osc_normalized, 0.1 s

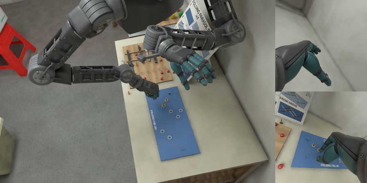R 161 -131 83, 0 3 -100, 73 69 2, 6, tips 15 31 125, 15 62 126, 7 43 74, -10 40 66. L 446 -154 505, 84 -1 -55, -55 0 -84, 96, tips 15 12 123, 21 -106 124, 4 -106 125, -13 -107 122. Base. Camera 702 -471 1048, -52 25 -82, 57 82 -11

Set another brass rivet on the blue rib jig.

[-0.129, -0.068, -0.003, -0.006, 0.013, -0.030, 0.87, 0.000, 0.000, 0.000, 0.000, 0.000, 0.000, 0.000, 0.000, 0.000, 0.000, 0.000, 0.000, 0.000, 0.000, 0.000, 0.000, 0.000, 0.000, -1.00, 0.000, 0.000, 0.000, 0.000, 0.000, 0.000, 0.000, 0.000, 0.000, 0.000, 0.000, 0.000, 0.000, 0.000, 0.000]
